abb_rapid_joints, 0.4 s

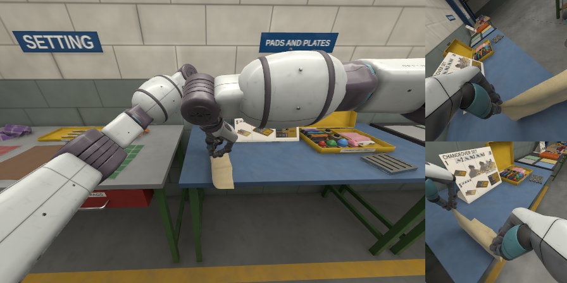R joints 143 29 -98 117 75 -99 163, 702 1 1019, 32 34 -89, 38 -90 -21, 0, tips 15 54 152, 29 55 152, 5 67 156. L joints 117 15 -53 55 89 -87 -48, 928 -1 1025, 4 0 -100, -11 99 0, 0, tips 20 -51 154, 31 -63 155, 6 -64 155. Torso joints 323. Base. Camera 258 0 1300, 88 0 -48, 0 -100 0
T_ROB_R: MoveAbsJ [143.1,28.9,-97.6,117.1,75.0,-98.9,163.2], vmax, fine, tool0;
T_ROB_R: g_MoveTo 0.0;
T_ROB_R: Set_thumb [14.8,53.7,152.3];
T_ROB_R: Set_index [29.1,54.7,152.0];
T_ROB_R: Set_middle [5.0,67.0,156.0];
T_ROB_L: MoveAbsJ [116.6,14.8,-52.9,54.9,88.9,-87.0,-47.8], vmax, fine, tool0;
T_ROB_L: g_MoveTo 0.0;
T_ROB_L: Set_thumb [20.3,-50.8,153.7];
T_ROB_L: Set_index [31.1,-63.0,155.1];
T_ROB_L: Set_middle [5.7,-63.7,155.3];
Set_torso [323.0];
Set_base [0.0,0.0,0.0];

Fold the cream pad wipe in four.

T_ROB_R: MoveAbsJ [141.4,25.9,-98.4,116.1,73.6,-98.5,165.7], vmax, fine, tool0;
T_ROB_R: Set_thumb [22.7,64.7,148.5];
T_ROB_R: Set_index [28.8,51.8,150.6];
T_ROB_R: Set_middle [6.3,60.0,152.0];
T_ROB_L: MoveAbsJ [114.5,16.9,-52.3,56.6,88.9,-86.8,-49.1], vmax, fine, tool0;
T_ROB_L: Set_thumb [22.7,-65.3,149.4];
T_ROB_L: Set_index [29.6,-52.3,151.1];
T_ROB_L: Set_middle [6.3,-58.6,152.4];
Set_base [0.0,-0.1,0.0];
